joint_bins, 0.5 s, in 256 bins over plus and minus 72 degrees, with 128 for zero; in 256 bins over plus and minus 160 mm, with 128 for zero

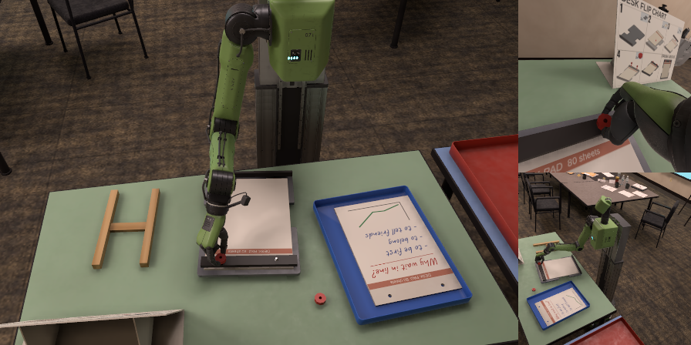R joints 10 12 95 -70 47, 554 -251 61, 14 24 -96, 77 -64 -5, 9, tips 5 32 122, 17 68 124, 7 45 63, -10 43 56. Torso joints 724. Base. Camera 1312 -162 1170, -70 2 -71, 4 100 -1

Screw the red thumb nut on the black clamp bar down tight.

127 129 129 128 140 0 126 122 136 124 134 136 128 128 128 128 128 128 128 128 128 128
